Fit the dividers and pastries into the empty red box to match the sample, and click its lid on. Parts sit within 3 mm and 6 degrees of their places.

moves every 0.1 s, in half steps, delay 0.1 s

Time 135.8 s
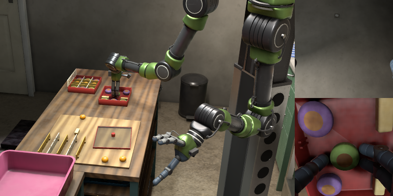C527 R464748763501600507490507401042t500470645i512529647m488529646e532682693 L515671491427499432500600500126t500575645i512426647m488426647e615687582

R502488498542500495500
R501488504542500497500
R502490511542500497500
R502490517540498497500
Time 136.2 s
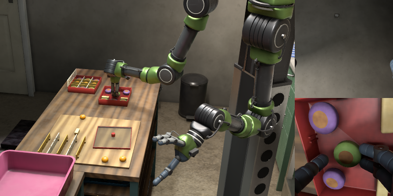C527 R464746764504595530490531405042t500470645i512529647m488529646e535683688 L515671490427500432500600500126t500575645i512426647m488426647e615687582

R505494524529498498500
R504496526
R505498524506500499500
R502498517
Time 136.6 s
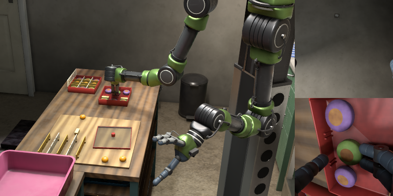C527 R464745767505588547492548412042t500470645i512529647m488529646e535684687 L515671490426500432500600500126t500575645i512426647m488426647e615687582

R502498509
hold
hold
hold
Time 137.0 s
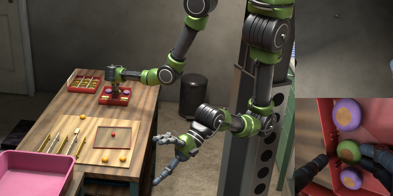C527 R464745770505588548492548413042t500470645i512529647m488529646e534683688 L515671490426500432500600500126t500575645i512426647m488426647e615687582

R503474497
R499452485500498500500
R488442452496488499500
R477448415492476500500
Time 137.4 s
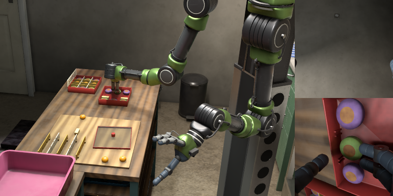C527 R464740769505588548492548413042t500470645i512529647m488529646e535684687 L515671490427499432500600500126t500575645i512426647m488426647e615687582

R464464379488464499500
R459478359486454499500
R455488350482446498500
R453494350481440496500
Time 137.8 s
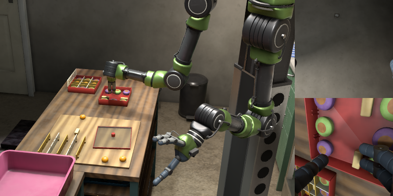C527 R458735752497590543508543410042t500470645i512529647m488529646e542686681 L516671490427500432500600500126t500575645i512426647m488426647e615687582

R451498349479436495500
R451498349479432493500
R451498347478428489500
R449498347478426487500
